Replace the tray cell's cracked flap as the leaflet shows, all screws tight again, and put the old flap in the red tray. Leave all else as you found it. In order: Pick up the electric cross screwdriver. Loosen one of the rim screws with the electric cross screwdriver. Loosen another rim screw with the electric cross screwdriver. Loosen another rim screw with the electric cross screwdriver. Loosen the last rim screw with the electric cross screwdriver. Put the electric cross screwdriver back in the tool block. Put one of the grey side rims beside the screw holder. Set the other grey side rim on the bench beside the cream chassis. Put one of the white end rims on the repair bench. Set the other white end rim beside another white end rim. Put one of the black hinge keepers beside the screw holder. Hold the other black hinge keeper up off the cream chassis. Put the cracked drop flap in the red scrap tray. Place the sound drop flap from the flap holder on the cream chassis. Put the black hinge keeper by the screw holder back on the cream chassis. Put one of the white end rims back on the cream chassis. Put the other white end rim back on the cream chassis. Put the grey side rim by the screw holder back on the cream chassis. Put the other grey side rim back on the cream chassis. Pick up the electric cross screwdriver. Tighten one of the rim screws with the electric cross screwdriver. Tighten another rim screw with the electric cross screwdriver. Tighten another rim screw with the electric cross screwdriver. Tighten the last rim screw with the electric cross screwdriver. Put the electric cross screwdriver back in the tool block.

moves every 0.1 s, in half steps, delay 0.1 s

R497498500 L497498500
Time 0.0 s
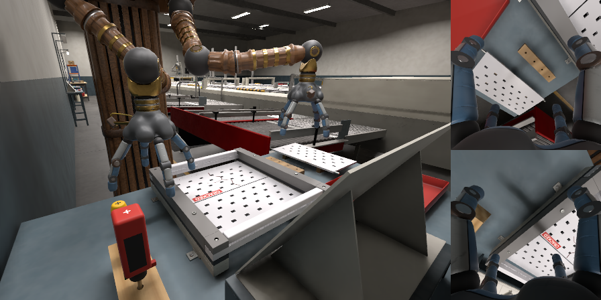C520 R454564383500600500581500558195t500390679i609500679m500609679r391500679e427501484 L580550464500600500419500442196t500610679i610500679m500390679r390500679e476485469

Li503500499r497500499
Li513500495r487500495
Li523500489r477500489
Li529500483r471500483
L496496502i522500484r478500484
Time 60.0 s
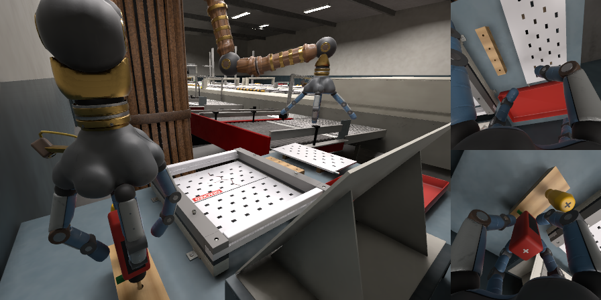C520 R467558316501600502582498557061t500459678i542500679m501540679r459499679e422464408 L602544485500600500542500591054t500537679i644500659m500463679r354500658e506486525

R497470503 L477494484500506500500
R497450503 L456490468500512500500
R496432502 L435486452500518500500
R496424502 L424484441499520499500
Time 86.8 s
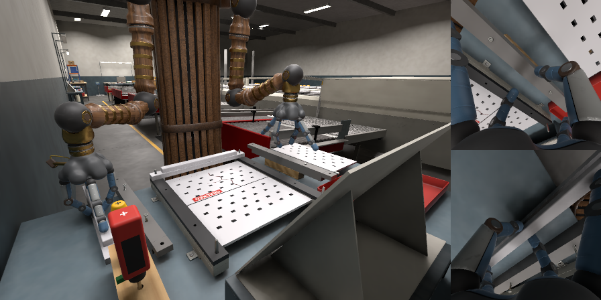C520 R403595389500600500578500563022t500478679i641500661m500520680r360500662e412528493 L569569474500600500582500558054t500537679i644500660m500464679r356500659e515528558

Rt500498499i498500502m500502499r501500501
Rt500494499i498500502m500507499
Rt500490500i501500500m500509500r499500500
Rt500494500i504500496r497500498
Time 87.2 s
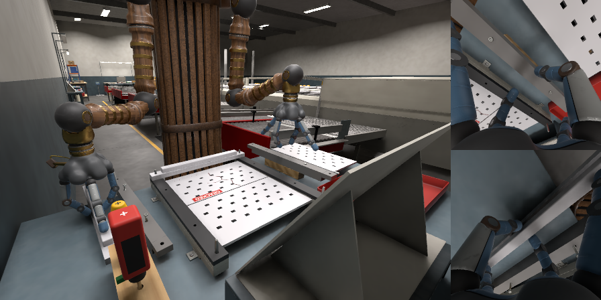C520 R403595389500600500578500563037t500470679i642500661m500527679r359500662e412528493 L569569474500600500582500558054t500537679i644500660m500464679r356500659e515528558

Ri505501495r494500495
R499494502i505501495r496500497
R499476502i503500498r496500496
R501456503i501500500r499500499
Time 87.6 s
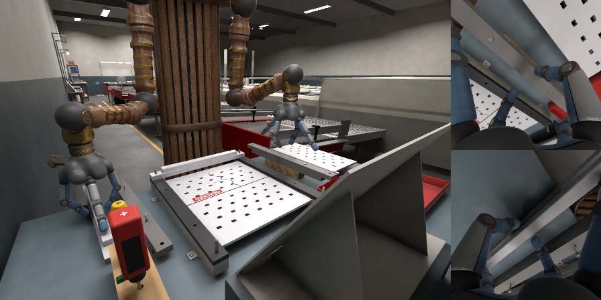C520 R403592389500600500578500563040t500470679i648500656m500530679r355500659e412528493 L569569474500600500582500558054t500537679i644500660m500464679r356500659e515528558

R501434503r498500498
R504422505500502500500
R516424517500510500500
R531436530502518501500
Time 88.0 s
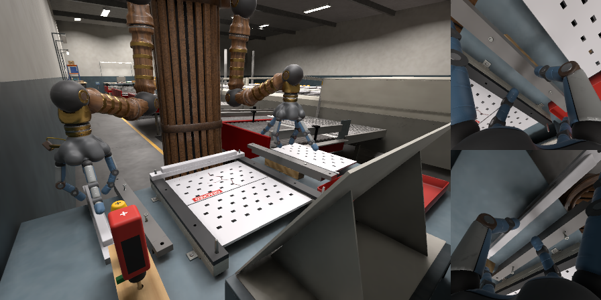C520 R404578390500600499580500560040t500470679i645500658m500530679r356500659e412528493 L569569474500600500582500558054t500537679i644500660m500464679r356500659e515528558

R544460543502526501500
R553480551501534498500
R558492554501536498500e475498541
R558500554501536498500
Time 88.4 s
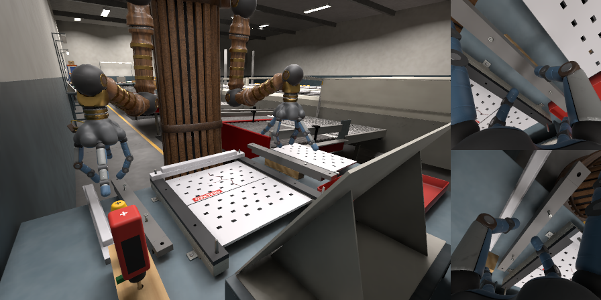C520 R415572401500600499592501539040t500470679i645500658m500530679r356500659e408528502 L569569474500600500582500558054t500537679i644500660m500464679r356500659e515528558

R558502554501536498500
R557500556501536498500
R557500556501534498500
R557500556502534497500
